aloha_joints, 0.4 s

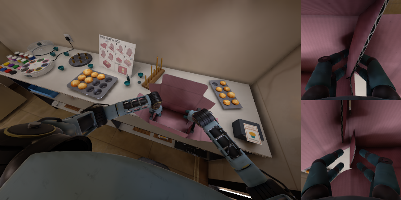R joints 17 31 -45 108 11 -79 -37, 482 -150 85, 49 -3 -87, 7 100 0, 35, tips 19 -24 131, 19 27 130, -19 23 130, -19 -25 130. L joints 34 23 -60 86 33 -80 -42, 466 93 25, 16 -2 -99, 7 100 -1, 0, tips 18 2 130, 19 -10 130, -19 -4 129, -19 8 129. Torso joints 883. Base. Head 18 55. Camera 118 22 693, 55 18 -82, 31 -95 0
[0.586, 0.399, -1.054, 1.507, 0.581, -1.397, -0.739, 0.00, 0.018, 0.002, 0.130, 0.019, -0.010, 0.130, -0.019, -0.004, 0.129, -0.019, 0.008, 0.129, 0.295, 0.537, -0.790, 1.893, 0.184, -1.383, -0.640, 0.32, 0.019, -0.024, 0.131, 0.019, 0.027, 0.130, -0.019, 0.023, 0.130, -0.019, -0.025, 0.130, 0.883, 0.000, 0.000, 0.000, 0.315, 0.959]

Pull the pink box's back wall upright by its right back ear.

[0.589, 0.388, -1.056, 1.473, 0.587, -1.385, -0.750, 0.00, 0.018, -0.011, 0.123, 0.019, 0.010, 0.120, -0.019, 0.013, 0.120, -0.019, -0.011, 0.120, 0.318, 0.565, -0.730, 2.013, 0.314, -1.541, -0.665, 0.31, 0.019, -0.024, 0.131, 0.019, 0.025, 0.131, -0.019, 0.025, 0.131, -0.019, -0.025, 0.130, 0.883, 0.000, 0.000, 0.001, 0.315, 0.959]
